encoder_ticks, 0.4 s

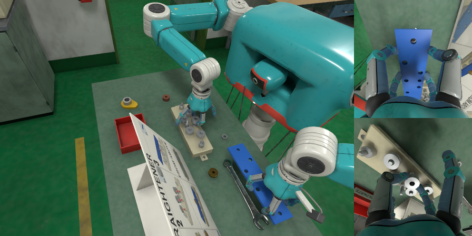R joints 87 39 -80 117 88 -83 20, 356 -77 67, 0 0 -100, 25 97 0, 25, tips 0 -20 122, 76 0 121, 0 18 123, -75 0 122. L joints 82 74 -73 123 -84 83 98, 391 265 118, 0 -1 -100, 85 52 0, 72, tips 0 43 123, 42 0 123, 0 -43 123, -42 0 123. Torso joints 382. Base. Camera 724 286 640, -40 -53 -75, -83 56 5
3043,2489,1140,3375,3046,1107,2273,25,0,-20,122,76,0,121,0,18,123,-75,0,122,2980,2890,1215,3447,1094,2997,3158,72,0,43,123,42,0,123,0,-43,123,-42,0,123,382,0,0,2048

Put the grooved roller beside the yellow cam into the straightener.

3033,2487,1132,3375,3032,1114,2273,11,0,-7,116,75,0,122,0,-1,112,-75,0,122,2980,2891,1217,3447,1097,2996,3156,57,0,14,114,-5,-5,100,-3,6,97,8,-5,96,382,0,0,2048
